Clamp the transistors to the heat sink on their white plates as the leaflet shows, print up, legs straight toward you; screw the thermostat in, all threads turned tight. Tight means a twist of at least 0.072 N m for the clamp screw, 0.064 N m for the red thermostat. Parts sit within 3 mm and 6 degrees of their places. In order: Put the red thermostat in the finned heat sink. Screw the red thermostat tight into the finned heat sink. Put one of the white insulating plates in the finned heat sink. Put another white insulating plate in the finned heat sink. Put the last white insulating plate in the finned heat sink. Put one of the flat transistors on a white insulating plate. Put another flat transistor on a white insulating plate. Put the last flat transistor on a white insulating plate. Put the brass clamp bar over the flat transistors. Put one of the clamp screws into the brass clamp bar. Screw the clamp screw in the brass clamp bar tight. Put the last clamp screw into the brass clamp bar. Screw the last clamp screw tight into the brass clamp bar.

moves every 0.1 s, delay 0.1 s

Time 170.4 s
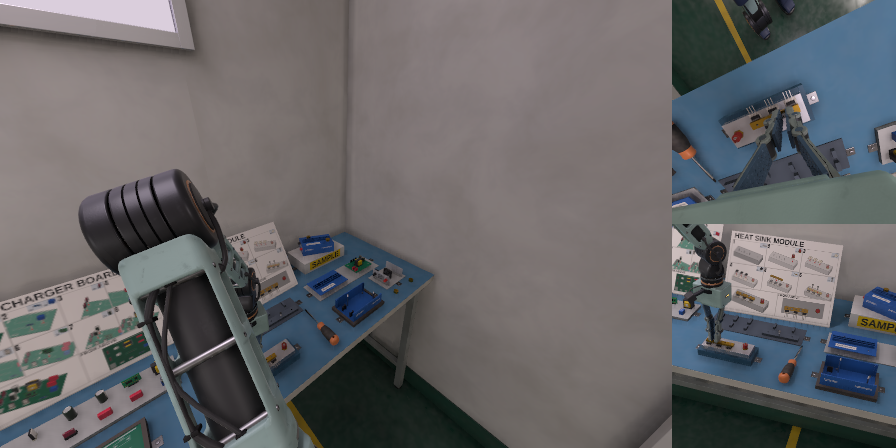C525 R443662367500600499407500463008e451527309

R500502500500559500500
R500502500500559499500
R500502500500559499500
R500502500500559500500
R500502500500559500500e477513490
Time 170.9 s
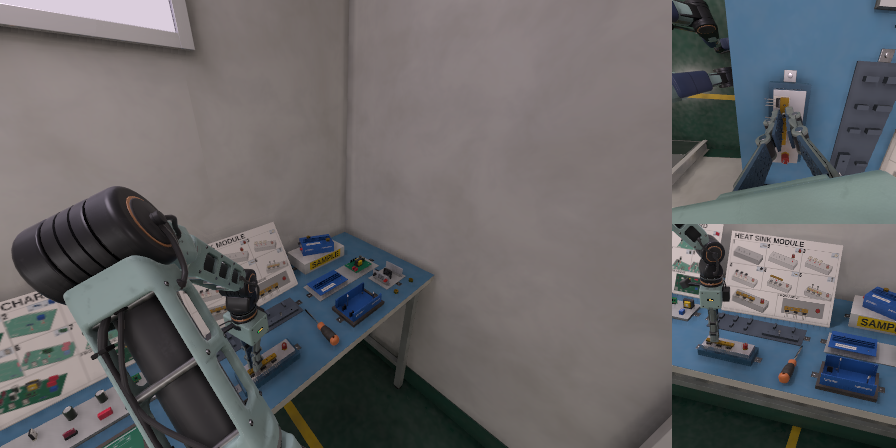C525 R442662367500600500433500574008e441531304

R500502500500560500500
R500502500500559500500
R500502500499558500500
R500502500499558499500e477519490
R500502500500559499500
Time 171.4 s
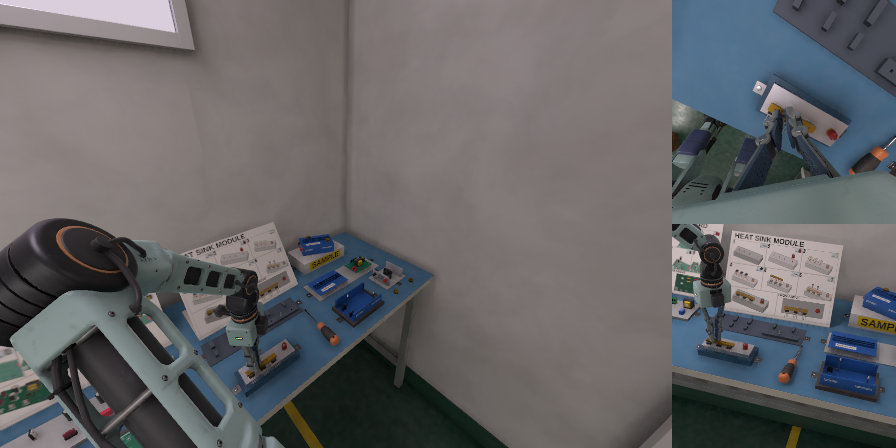C525 R442662367501600500537500593008e430539298

R500502500500559499500
R500501500500559500500
R500501500500554500500e482520493
R500501500500534499500
R500501500500512499500
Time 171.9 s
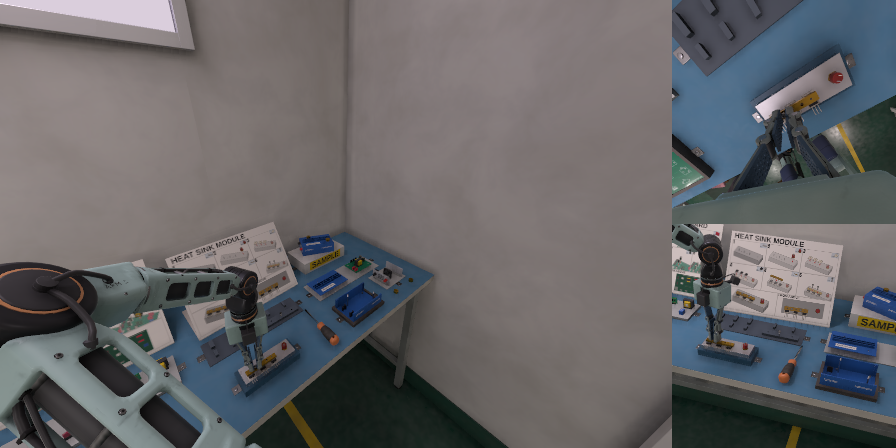C525 R442662367501600500594499533008e421548294

R500501500500502500500
hold
R500501500500500500505
hold
hold
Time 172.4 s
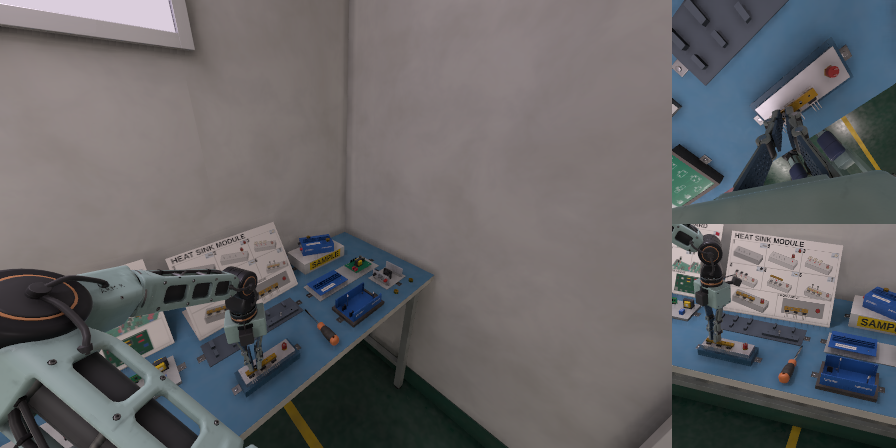C525 R442662367501600500595499532013e421548294

hold
R500501500500496500500
R500500500500475500500
R500500500500453500500
R500500500500444500500
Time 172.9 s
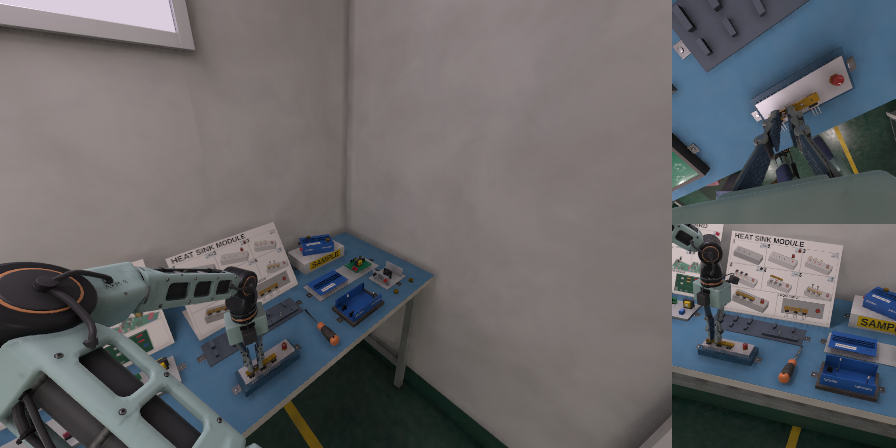C525 R442662367501600500577500564013e424544296

R500500500500443500500
R500500500500443500500
R500500500500442500500e518486508
R500500500500441500500
R500500500500442500500
